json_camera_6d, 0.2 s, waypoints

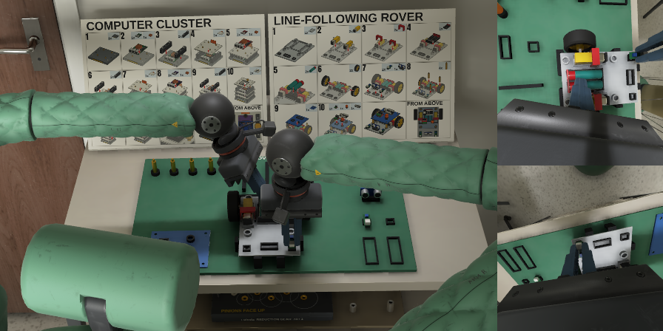R 83 140 1586, 4 78 63, -100 2 4, 9. L 32 58 1684, 49 75 45, -28 62 -73, 0. Camera 1190, -4 -77 -64
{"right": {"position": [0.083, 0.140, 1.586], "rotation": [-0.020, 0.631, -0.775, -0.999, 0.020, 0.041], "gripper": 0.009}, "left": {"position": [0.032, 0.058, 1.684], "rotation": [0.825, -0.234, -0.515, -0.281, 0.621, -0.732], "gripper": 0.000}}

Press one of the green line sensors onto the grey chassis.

{"right": {"position": [0.084, 0.145, 1.591], "rotation": [-0.020, 0.631, -0.775, -0.999, 0.020, 0.041], "gripper": 0.000}, "left": {"position": [0.033, 0.062, 1.686], "rotation": [0.824, -0.235, -0.515, -0.281, 0.620, -0.733], "gripper": 0.000}}
